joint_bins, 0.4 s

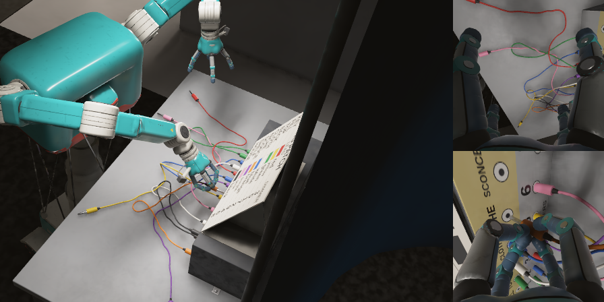R joints 114 11 -114 81 66 -45 -33, 556 79 127, 66 17 -73, -67 57 -47, 9, tips 0 -7 118, 17 0 122, 0 15 122, -4 0 116. L joints 146 108 -119 137 113 -89 -82, 291 357 297, 16 0 -99, 69 71 11, 126, tips 0 73 123, 73 0 123, 0 -73 123, -73 0 123. Torso joints 466. Base. Camera 1134 -842 1513, -34 57 -74, 77 63 13

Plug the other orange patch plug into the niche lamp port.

125 126 129 118 133 130 118 0 128 128 128 128 128 128 128 128 128 128 128 128 128 128 128 128 128 128 128 255 128 128 128 128 128 128 128 128 128 128 128 128 128 128 128 128
